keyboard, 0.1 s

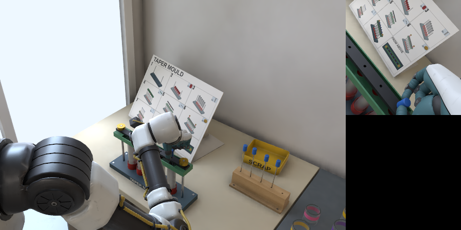R 9 767 896, -2 100 4, 34 -3 94, 3, tips 18 34 107, 18 58 108, 6 46 62, -10 43 55, -22 42 50. Base. Camera 1729, 1 56 83, 100 -1 0

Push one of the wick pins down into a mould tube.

> f4 x3
